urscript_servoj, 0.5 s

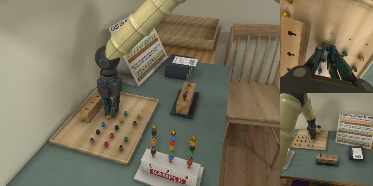R joints 121 0 9 79 -12 -43 -81, 881 -139 829, 1 -1 -100, -100 -9 -1, 15. Torso joints 602. Base. Camera 454 513 1443, 35 -75 -57, -91 -42 0
servoj([2.1156, -0.0075, 0.1585, 1.3815, -0.2054, -0.7422, -1.4211])
rq_move(221)
set_torso([0.602])
set_base([0.000, 0.000, 0.0000])

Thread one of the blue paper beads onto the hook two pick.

servoj([2.2888, 0.0367, 0.1493, 1.5303, -0.2058, -0.7689, -1.4424])
rq_move(234)
set_base([0.000, 0.000, -0.0001])
